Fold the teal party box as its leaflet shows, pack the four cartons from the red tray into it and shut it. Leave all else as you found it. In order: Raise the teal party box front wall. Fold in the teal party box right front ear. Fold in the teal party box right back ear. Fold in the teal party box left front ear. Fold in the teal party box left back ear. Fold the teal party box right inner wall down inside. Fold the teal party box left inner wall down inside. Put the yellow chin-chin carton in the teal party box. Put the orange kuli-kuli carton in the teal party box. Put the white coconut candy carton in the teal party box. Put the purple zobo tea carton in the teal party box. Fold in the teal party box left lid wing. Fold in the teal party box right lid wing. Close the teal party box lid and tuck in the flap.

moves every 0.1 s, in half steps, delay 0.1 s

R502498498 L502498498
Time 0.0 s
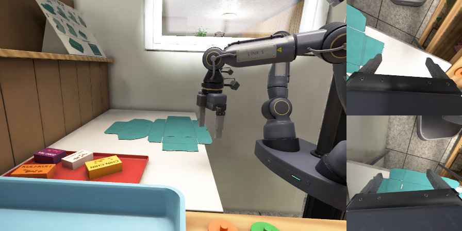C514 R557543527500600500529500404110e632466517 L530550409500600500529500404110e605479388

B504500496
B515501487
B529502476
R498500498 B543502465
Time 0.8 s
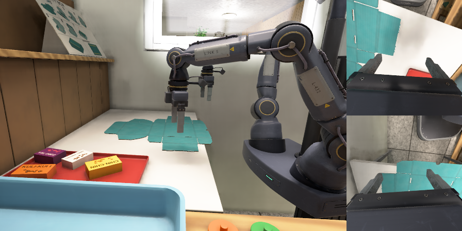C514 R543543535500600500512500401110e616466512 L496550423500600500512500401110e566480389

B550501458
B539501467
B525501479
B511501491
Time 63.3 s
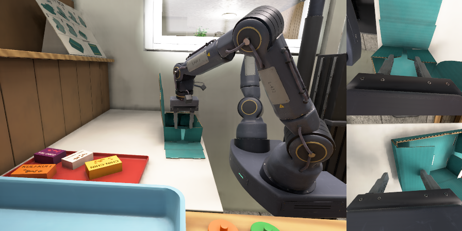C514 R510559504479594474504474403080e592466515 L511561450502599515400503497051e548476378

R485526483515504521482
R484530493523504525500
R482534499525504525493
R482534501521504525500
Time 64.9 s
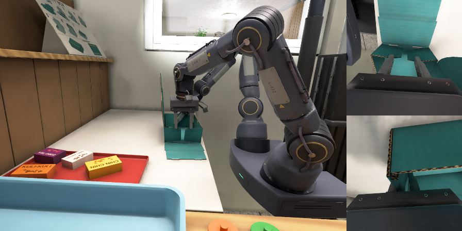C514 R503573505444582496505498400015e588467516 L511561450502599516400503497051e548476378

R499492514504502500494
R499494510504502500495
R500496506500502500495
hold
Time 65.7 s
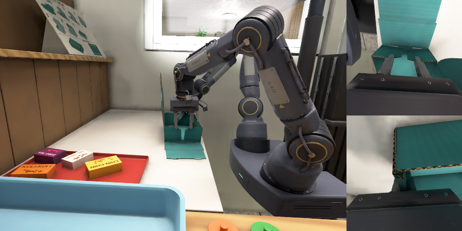C514 R502573506444583497505500400009e588467517 L511561450502599516400503497051e548476378

R504530500
R506534500500502498500
R506532500
R496500498500500500500 L496502500500500500500 B500500500
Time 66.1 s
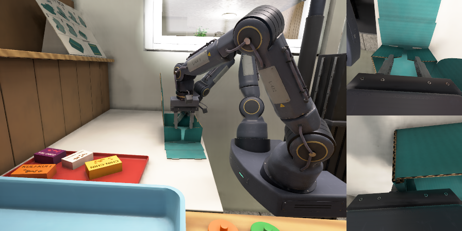C514 R502574506444583498505501400010e585467518 L511561450502599515400502497052e548476379

hold
R493494510498504508500
hold
R495494516
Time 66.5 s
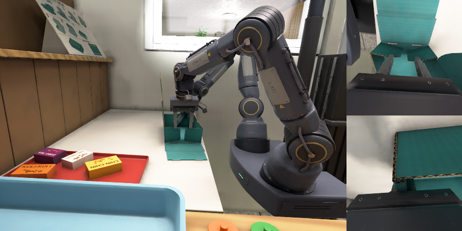C514 R503575504447585497506501400009e585468517 L511561450501599516400502497053e548476378

L500492498
L500472498
L500454500
L498450500500498498500
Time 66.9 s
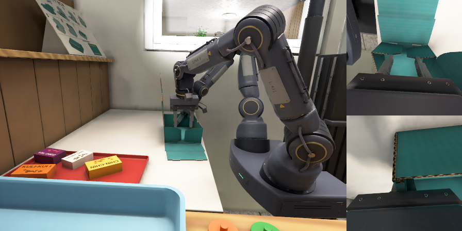C514 R503575504447585497506501400009e585468517 L511557450502599515400502497053e550475378

R483492521 L488458497500488498500
R463492530501504510500 L474474493498472496500
R448492539501506510500 L457486488496456496503
R446494537 L443496485496444494500
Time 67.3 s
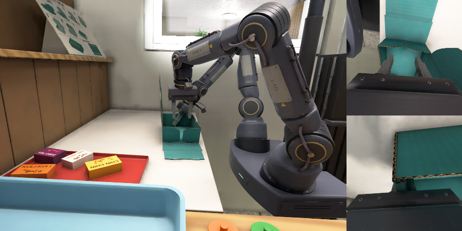C514 R498575506446584498504500400009e582469519 L506549449502599515402504483053e550475379

R446492535500504506500 L441500483496440494500
R446492533 L437502481496436494500
R449494529500504504500 L441500481496436494500
R451494524500504502500 L441502481496436494500
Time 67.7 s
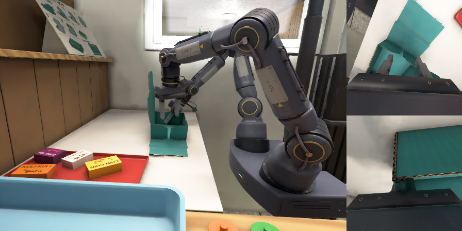C514 R487574513444583499502500400009e575472522 L493549445500599512420507441056e546477384

R453496524502504500500 L439502481496438494500
R453496524502504502500 L439502479496438494500
R451496522500504502500 L441504479496438494504
R451494522500504502500 L447510479498444494500
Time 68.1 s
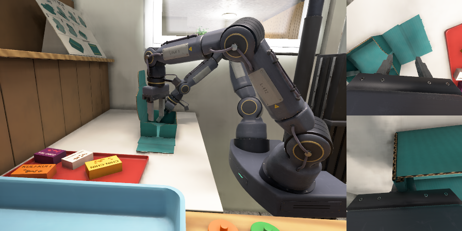C514 R476573518444583501499500400009e568475525 L480549441500600508456508411056e541482390

R453496522500504500500 L457522478498454496500
R453496520500504500500 L467532478498466498500
R463500516 L479546477498476498500
R482506507500502502500 L489558473500488500500
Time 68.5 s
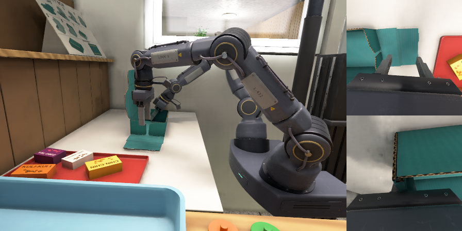C514 R465573523444583503496501400009e562480528 L471554437501600507486507401060e536486392

R498510500 L499568472500496500500
R502512498 L503570472
R502512498 L501554480
R502512498 L501526488
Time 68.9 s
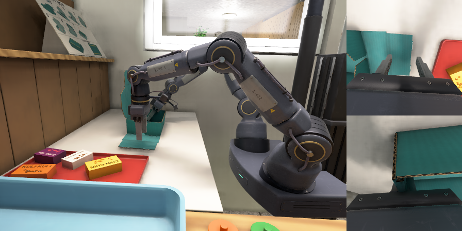C514 R464574524445583503496501400009e561481528 L470569432501600507489507401060e534489389

L502504496
R502510500
hold
hold
hold
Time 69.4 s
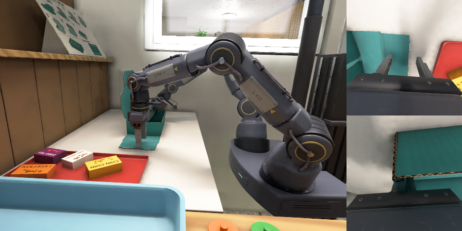C514 R464574523446584503496501400009e560481528 L470570431501600507489507401060e534489389

hold
L502498498
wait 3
L498512504
L496526508500498502500
L495534510
L497532510
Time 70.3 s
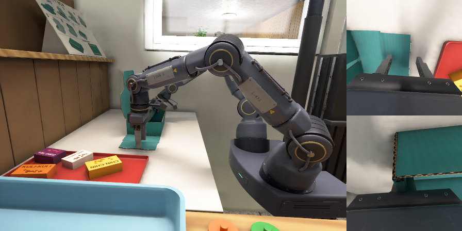C514 R464574523446584503496501400009e560481528 L469574432500600507490507401060e532491390

L499520510
L501506510
L501504512
L503504514
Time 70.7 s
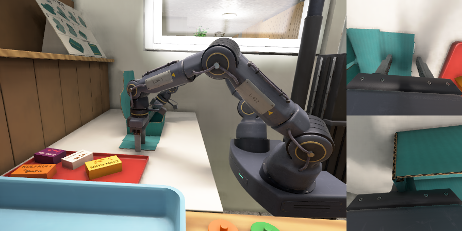C514 R464574523446584503496501400009e560481528 L468577434500600506490506401060e531492392

L503504514
L503504514
L502498510502500502500
L502492508502500504500
